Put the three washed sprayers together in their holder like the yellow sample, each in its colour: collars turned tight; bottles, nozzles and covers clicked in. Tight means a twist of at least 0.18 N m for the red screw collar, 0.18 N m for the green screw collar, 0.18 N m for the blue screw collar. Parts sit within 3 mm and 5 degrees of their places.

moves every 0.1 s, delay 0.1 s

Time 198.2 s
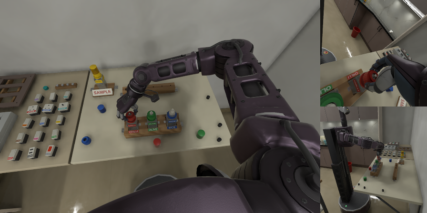C557 R467632319500600501412500453029t513517605i520558605m505559605r492536547l482535543e546566324 E481558

R499501499500537500500e511491499
R500501498499538500500
R500501498499541500500
R500501500500543500500
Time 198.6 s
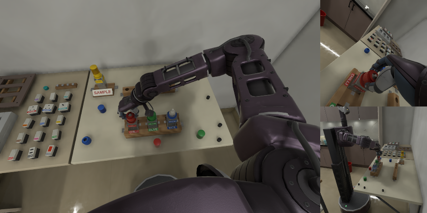C557 R467633318500600500401500511029t513517605i520558605m505559605r492536547l482535543e553566323 E481558

R500501501501544500500
R500501501501544499500e491529495
R500501500500545499500e481523498
R499501499500543499500e472510503
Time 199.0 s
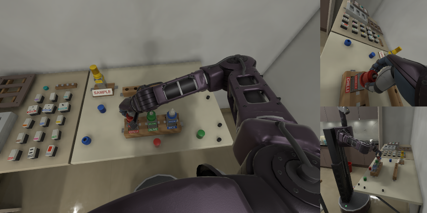C557 R467632319500600500420500559029t513517605i520558605m505559605r492536547l482535543e552575321 E481558

R499501498500539499500e459480511
R499501499500533499500e450452515
R501501500501520499500e464459510
hold
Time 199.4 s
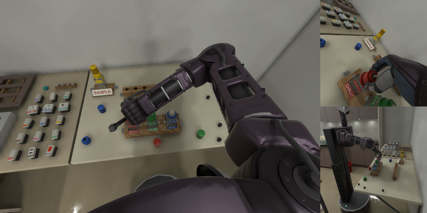C557 R467632319499600500457500590029t513517605i520558605m505559605r492536547l482535543e538569324 E481558

R501500499500502499500
hold
hold
Rt502517496m500492497e499496501
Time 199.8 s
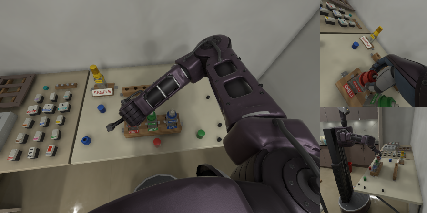C557 R467632319500600501461500592029t513517605i520558605m505559605r492536547l482535543e534564325 E481558

R499501499499495500500t501508499i499496499m500496499e500490501
R499501499497476498500t500499500i500501500m500501500
R499500500495455496500t500497500i500503500m500503500e522474501
R499500500495443495500t499496500i500504500m500505500
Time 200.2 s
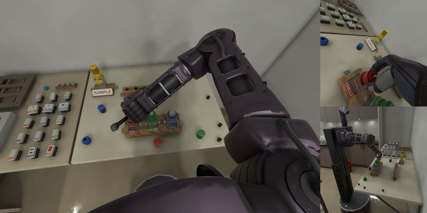C557 R468633319502600498443503582031t514516605i520559605m505560605r492536547l482535543e536561326 E481558

R498499500495443495500t499494500i500507500m500508500r500499502l500499501e500457499
R497498500497457496500t499496500i500506500m500506500r500498505l500498504
R496497500499473498500t499498500m500503500r500500504l500499503
R498498499500483498500r500499503l501499505
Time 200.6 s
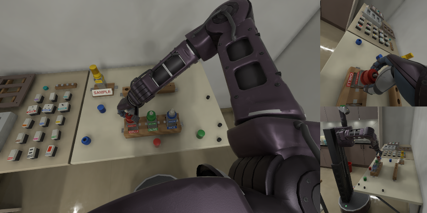C557 R467632319511599497404511525044t513510605i520567605m505567605r492534551l482534546e536544325 E481558

R499499498500485498500t500501500r500500502
R499499498500486498500
R499499498499486498500r500500502
R499499499499486498500l500500501e474478492
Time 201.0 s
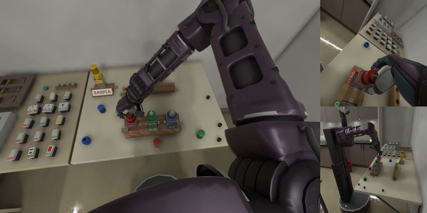C557 R467632319514599499401514508044t513511605i520567605m505567605r492534553l482533549e531538324 E481558

R499499500500486498500r500500502e482487494
R499500500501485498500
R499500499501484498500e508511504
R499500498500483498500
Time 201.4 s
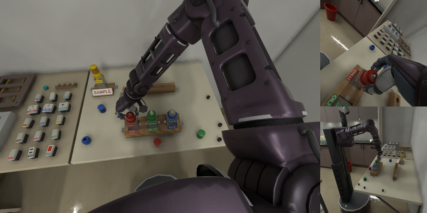C557 R467632319516599503402517488043t513511605i520567605m505567605r492534555l482533550e524533322 E481558

R499499498500482498500
R500499498501482498500e520527506
R500499498501482498500
R499500498501480498500e509524503
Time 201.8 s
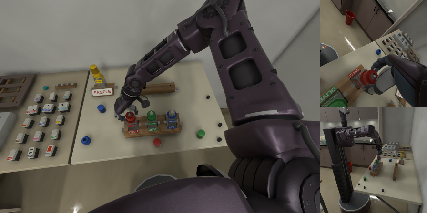C557 R467631319518598507408519465043t513511605i520567605m505567605r492534555l482533550e531542325 E481558

R499500498501467499500
R501500498501453499500
R501500498500443500500e485522500
R500500498500440500500
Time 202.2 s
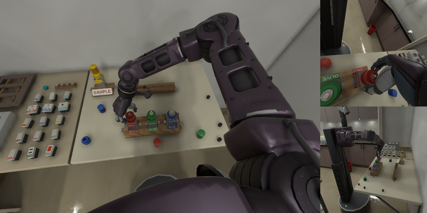C557 R467631319513598516438521425043t513511605i520567605m505567605r492534555l482533550e533553326 E481558

R500500498500440500500e471507497
R501499498500439500500
R502499499500439500500e468495495
R502501499500440500500e467487494
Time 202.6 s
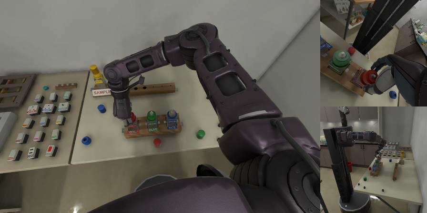C557 R467632319497598520514520403043t513511605i520567605m505567605r492534555l482533550e523557325 E481558

R501499500501441500500e466476491
R500499500501443500500e471479491
R500500500500461500500
R500499499500483500500
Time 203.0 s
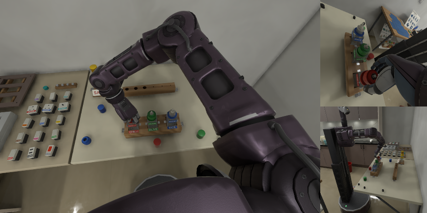C557 R467632319483598512579521443043t513511605i520567605m505567605r492534555l482533550e511550322 E481558

hold
hold
hold
Rt500505500i500495500m500495500
R499499498500501500500
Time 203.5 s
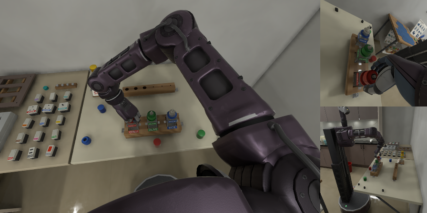C557 R467632319482598511583521448043t513511605i520567605m505567605r492534555l482533550e510550322 E481558

Rt500505500i500495500m500495500
R500500499500502500500t500505500i500495500m500495500
R500500499500504500500t500505500m500495500
R499500499500510500500t500502500i500501500m500499500
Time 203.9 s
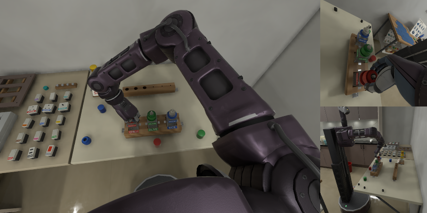C557 R467632319482598511582521447034t513516605i520562605m505562605r492534555l482533550e510550322 E481558

R498500498500528500500t501507499i500499500m500498499e506501502
R498500498500548500500t501512497i499496499m500496498r500500498l500500498
R498500499500559500500t502514497i499493499m500494498
R498500499500562500500i499492498r500500498
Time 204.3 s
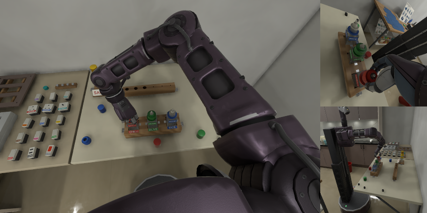C557 R467632319487598516558521421031t512518605i520562605m505561605r492534555l482533549e513550323 E481558

R499500500500562500500t502513497i499490498m500493498r500500498l501500498
R498499500500562500500r500500498
R498499500500562500500t503513497r499500498l501500498e526488503
R498500501500562500500
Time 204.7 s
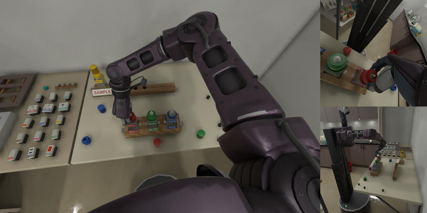C557 R467632319504598520478521405030t512518604i520561605m505560605r492534552l483533547e524551325 E481558

R499500501500562500500i499492499r500500498l500500498e517479500
R499499500500559500500
R499499499500546500500
R499499499500531500500r500501498l500501498e476465490
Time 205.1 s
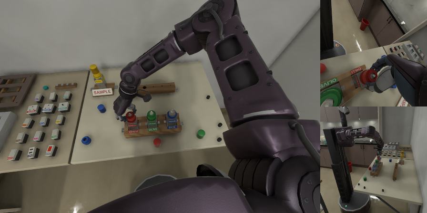C557 R467632320518598510414521453030t512518604i520561605m505560605r492534550l482533545e529543325 E481558

R499499500500523500500t503511498m500495499e475471489
R500499500500521500500t503509498i499493498m500496499e486483493
R501500499500520499500r499501499l500501499e497495498
R501500498500523499500t502510498i499494499e516512506
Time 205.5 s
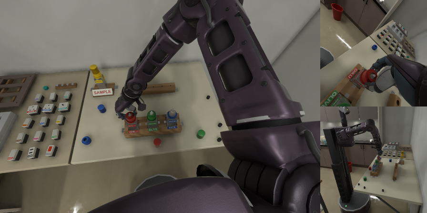C557 R467632320520598502403520488030t513518605i520561605m506560605r492535548l482534543e522532322 E481558

R500500498500534499500e540539514
R500500501501548500500t502512498i499493499r500501499
R502500504501558500500t502513497m499495499
R501500502501561500500t503515497i499492499m499494499
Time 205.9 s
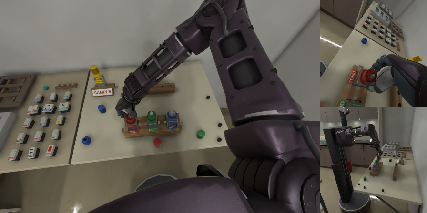C557 R467633319519598491411521541030t513518604i520561605m506560605r491536547l482535543e534547326 E481558

R500500500501563500500i499491498e490522501
R500500499501562500500t502514497e477512499
R501500498500562500500e463492496
R502500498499562499500e457484493
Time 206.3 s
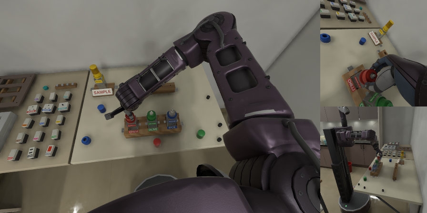C557 R467632320505598480473520594030t513518604i520561605m505559605r492536547l482535542e526551326 E481558

R502500498500563499500e455481490
R501500497500561499500e461484489
R501499498500543499500
R500499499500521499500
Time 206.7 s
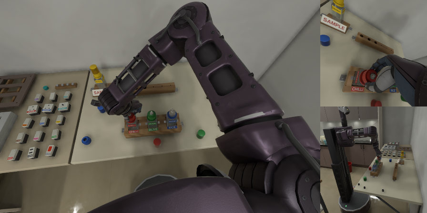C557 R468633319490598482544521588030t513518604i520561605m505559605r492536547l482535542e514546323 E481558

hold
hold
hold
R499500498500499500500t502508498i499495499m500497499
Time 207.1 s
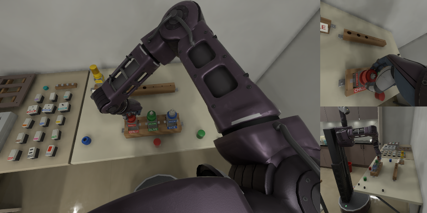C557 R468632319488598484559520578030t513518604i520561605m505559605r492536547l482535542e512546322 E481558

R499500499500495500500t500501500i500499500m500499500
R499499499500477500500t500498500i500502500m500502500e503493500
R498499500500457500500t500497500i500504500m500504500
R498499499500446500500t500494500i500507500m500508500r500499501l500500501e523498506
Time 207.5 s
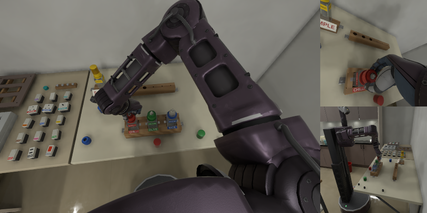C557 R468633319492598481542520588033t513516605i520563605m505560605r492536547l482535542e512545322 E481558

R498500499500443500500i500505500m500507500l501498502e534508509
R498500499500442500500t500497500i500502500r500500504l500499503
R498499499500443500500m501501500r500499503l500499505e534504506
R497499499500443500500r500499506l500499505e531505504
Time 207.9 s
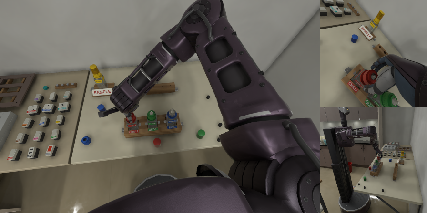C557 R467632319508598481466521592044t513511605i520568605m505568605r492535549l482534545e523545325 E481558

R497500498500443500500e529508503
R498500498500443500500r500499504e525505502
R499499497499444500500r500500502l500500501e511496500
R499500498500449500500
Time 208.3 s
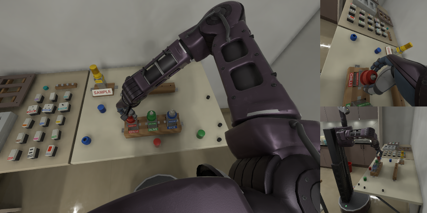C557 R467633319520598491411521540044t513511605i520567605m506567605r492534555l482533549e534548326 E481558

R498499498500456501500e491486498
R498499498501459501500e503507501
R499499498501458501500e516532503
R501500498500455500500e515542502
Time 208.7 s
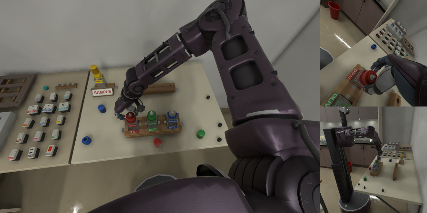C557 R467633319520598505404521481044t513511605i520567605m506567605r492534555l482533550e533545326 E481558

R502500498500451500500
R501500498500446500500
R500500497500443500500e480515499
R500500497500442500500e474507498
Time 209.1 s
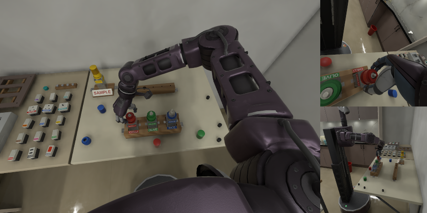C557 R467633319513598516438520424044t513511605i520567605m506567605r492534555l482533550e535559326 E481558

R501499498501441500500e468499498
R501499499501442500500e465486496
R501500499500442500500e464483495
R500499500500443500500e466481494
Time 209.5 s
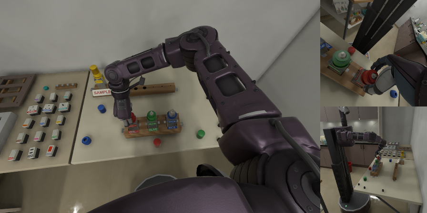C557 R467633319497598521512521403044t513511605i520567605m506567605r492534555l482533550e524560325 E481558

R501501499500442500500e471486493
R501498500501443500500e474482492
R501500500500457500500e480485493
R500500499500478500500
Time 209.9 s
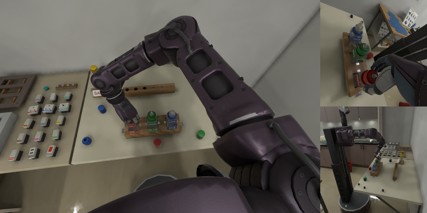C557 R467633319484598513577521439044t513511605i520567605m506567605r492534555l482533550e512552323 E481558

hold
hold
Rt500501500i500499500m500499500
Rt500505500i500495500m500495500
hold
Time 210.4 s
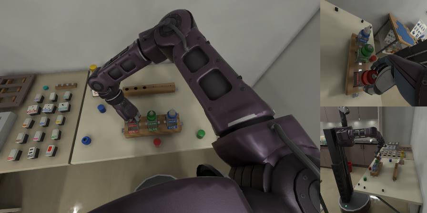C557 R467632319482598510583521448044t513511605i520567605m506567605r492534555l482533550e509549322 E481558

Rt500505500i500495500m500495500
R500500499500502500500t500504500i500495500m500495500
R500500499500504500500t500504500i500495500m500495500
R500499498500510500500t500502500i499499500m500499500
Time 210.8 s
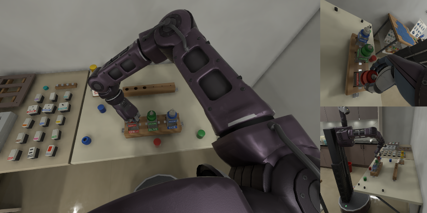C557 R467632319482598511582521447034t513516605i520562605m506562606r492534555l482533550e509549322 E481558

R499499498501528500500t500508499i499498500m500498499r500500499
R498500498501548500500t501513497i499495499m499495498r500500497l501500498e514504505
R498500498500559500500t502514497i499494499m499493498
R498500499499562500500t502514497i499491498m499491498e529509508
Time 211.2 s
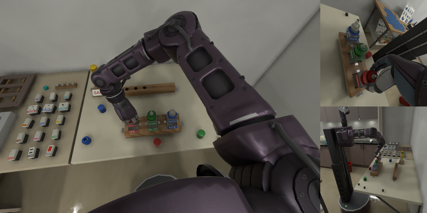C557 R467632319489598518550521416031t512518604i520561606m505561605r492534553l482533549e515551323 E481558

R498500499500562500500r500500498l501500498e536512508
R498500500500562500500r500500498
R498500500500562500500t502514497r500500498l500500498
R498500501500561500500e521480501
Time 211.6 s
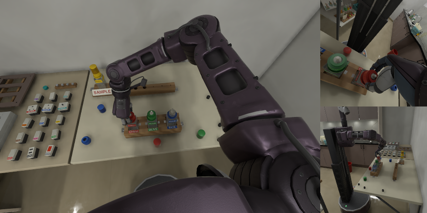C557 R467632319505598520478521405030t512518604i520561605m505560605r492534551l483533547e525553325 E481558

R498500501500561500500r500500498l500500498
R498500501501559500500
R499499500500547500500e485459493
R499499499500531500500m500493498r500501498l500501499
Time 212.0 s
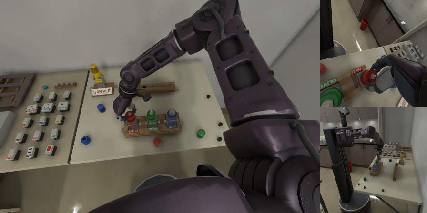C557 R467631320518598510414521453030t512518604i520560605m505560606r492534549l482533545e529542325 E481558

R499500500500523500500e477473491
R500500500500521500500e485484493
R501499499500521499500e496493497
R500500498499522499500e516512506
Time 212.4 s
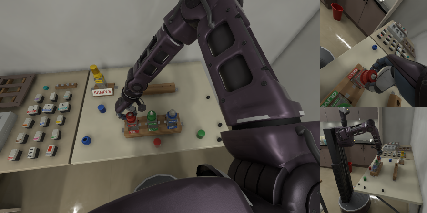C557 R467633320520598503403520488030t512518604i520560605m505560606r492535548l482534544e522533322 E481558

R499501499500534499500r499501499l500501499e540540514
R501500502501548500500
R502499504501558500500
R501500502501562500500
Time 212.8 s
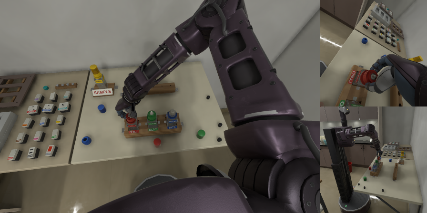C557 R467633319520598493408522531030t512517604i520560605m505560605r491535547l482535543e532544325 E481558

R500500500500563500500e490522501
R500500499500562500500e479513499
R501500498500562499500
R502500498500562499500
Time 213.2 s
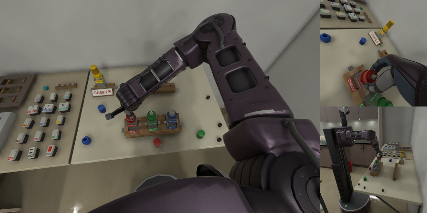C557 R467633320507598480463521590030t512517604i520560605m505560605r491535547l482535543e530553326 E481558

R502500498500563499500
R501500498500561499500e448458487
R500499498501544499500
R499499499501520500500
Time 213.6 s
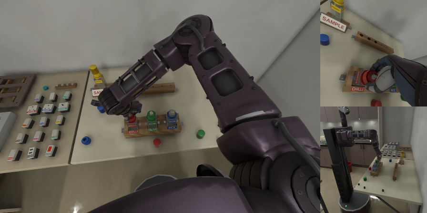C557 R467633319491598481544521587030t512517604i520560605m505560605r491535547l482535543e516550323 E481558

hold
hold
hold
R499499498
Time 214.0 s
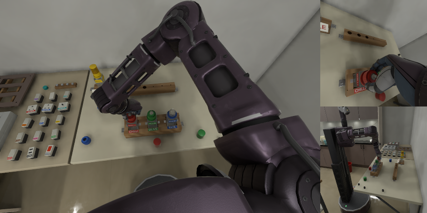C557 R468632320487598484559521578030t512517604i520560605m505560605r491535547l482535543e512546322 E481558

Rt502509499i499495499m500496499
Rt500501500i500499500m500499500
R499499499500491500500t500498500i500502500m500502500e501494500
R499499500500471500500t500497500i500504500m500504500
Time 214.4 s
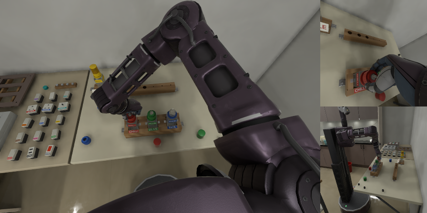C557 R468632319487598484559521578031t512516605i520560605m505560606r491535547l482535543e512546322 E481558

R498500500500452500500t500495500i500507500m500507500r500500501l500500501
R498500499500444500500i500505500r500498503l501498502e526501507
R498499499500442500500r500499505l501498504e533507508
R498499499500443500500t500499500r500499503l500499503
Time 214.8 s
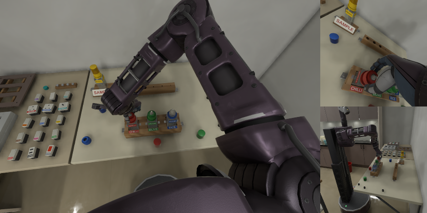C557 R467633320498598479509521597042t512512605i520567606m505566606r491535548l482534544e517544324 E481558

R498500499500443500500r500500502l500500502e532504505
R498499498500442500500r500501503l500500501e532506504
R498500498500442500500l501500501e529505503
R498500498500443500500t501501500r500501503l500500501e520505501
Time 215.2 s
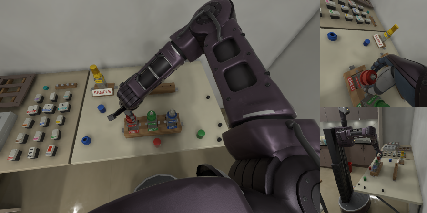C557 R467633320516598485429521568044t512511605i520567605m505567606r491534553l482533547e532547326 E481558

R498500497500445501500r500500502l500500501
R499499497500451501500l500500501
R498499498501457501500r500499501l501500501e494490499
R498499498501459500500l501500501e507516502
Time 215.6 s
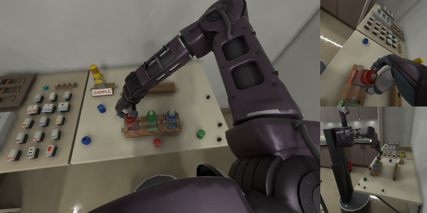C557 R467633319521598497403521511044t513511605i520567605m505567606r491535555l482533548e533544325 E481558

R500500498500457500500l500500501e516537503
R502500498500453500500l500500501
R502500498500449500500
R500499497500445500500
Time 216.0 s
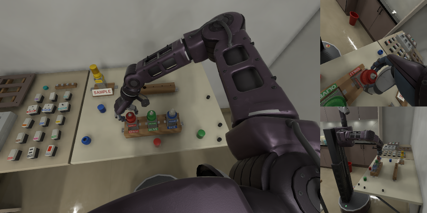C557 R467632319518598510413521455043t513512605i520567605m505567606r491534556l482533549e536554326 E481558

R500500497500443500500
R500500498500442500500e473506498
R501500498500442500500e468495497
R501499499501442500500e467488496
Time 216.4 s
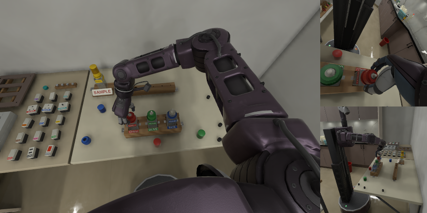C557 R467632319505598520478520405043t513512605i520567605m505567606r491534556l482533550e526559325 E481558

R501499499501442500500e465482495
R501500499500443500500e467481493
R501499500500442500500
R501499500500444500500
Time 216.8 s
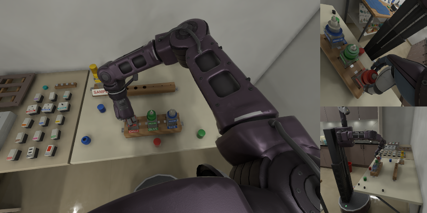C557 R467632319490598518545520413043t513512605i520567605m505567606r491534556l482533550e516554324 E481558

R500501499500463500500
R500500499500484500500
hold
hold
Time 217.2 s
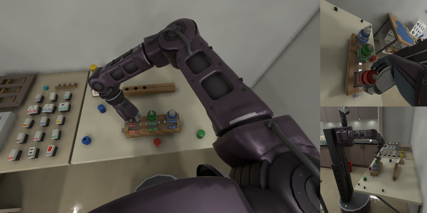C557 R467633319482598510583520448043t513512605i520567605m505567606r491534556l482533550e511554323 E481558

hold
Rt500505500i500495500m500494500
R499500499501501500500
Rt500505500i500495500m500494500
R499500498500502500500t500505500i500494500m500494500
